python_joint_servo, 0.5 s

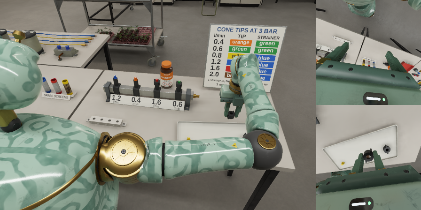R joints 118 90 -98 91 -133 125 -38, 395 -577 109, 1 1 -100, -8 -100 -1, 28. L joints 156 41 -89 110 -87 138 -153, 291 165 372, 1 1 -100, 0 100 1, 110. Torso joints 280. Base. Camera -195 -344 674, 75 6 -66, 5 -100 -4
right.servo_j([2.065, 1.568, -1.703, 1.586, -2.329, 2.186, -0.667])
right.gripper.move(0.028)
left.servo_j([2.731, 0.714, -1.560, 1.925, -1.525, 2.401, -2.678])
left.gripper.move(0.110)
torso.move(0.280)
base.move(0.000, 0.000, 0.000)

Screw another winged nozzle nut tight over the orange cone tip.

right.servo_j([2.177, 1.278, -1.791, 1.651, -2.200, 2.191, -1.333])
right.gripper.move(0.022)
left.servo_j([2.727, 0.716, -1.561, 1.929, -1.524, 2.395, -2.673])
torso.move(0.282)
